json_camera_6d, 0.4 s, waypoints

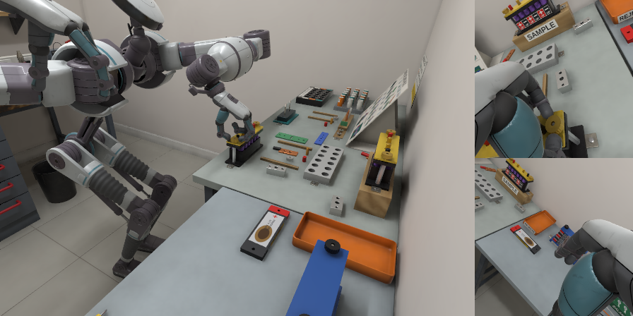R -302 -134 499, -1 87 49, 98 10 -16, 119, tips 21 -14 152, 30 130 154, 6 130 155. L -9 -60 944, -3 88 48, -98 -12 17, 14, tips 24 -34 133, 26 -81 134, 9 -55 92. Base. Camera 1296, 2 -87 -49
{"right": {"position": [-0.302, -0.134, 0.499], "rotation": [0.189, -0.474, 0.860, 0.982, 0.104, -0.158], "gripper": 0.119, "thumb": [0.021, -0.014, 0.152], "index": [0.030, 0.130, 0.154], "middle": [0.006, 0.130, 0.155]}, "left": {"position": [-0.009, -0.060, 0.944], "rotation": [-0.206, 0.467, -0.860, -0.978, -0.124, 0.166], "gripper": 0.014, "thumb": [0.024, -0.034, 0.133], "index": [0.026, -0.081, 0.134], "middle": [0.009, -0.055, 0.092]}, "base": [0.000, 0.000, 0.000]}

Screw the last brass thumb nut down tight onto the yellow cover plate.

{"right": {"position": [-0.303, -0.132, 0.497], "rotation": [0.189, -0.477, 0.858, 0.982, 0.104, -0.158], "gripper": 0.119, "thumb": [0.021, -0.014, 0.152], "index": [0.030, 0.130, 0.154], "middle": [0.006, 0.130, 0.155]}, "left": {"position": [-0.011, -0.060, 0.942], "rotation": [0.186, 0.485, -0.855, -0.982, 0.080, -0.169], "gripper": 0.014, "thumb": [0.024, -0.034, 0.133], "index": [0.026, -0.082, 0.135], "middle": [0.009, -0.055, 0.093]}, "base": [0.000, 0.000, 0.000]}
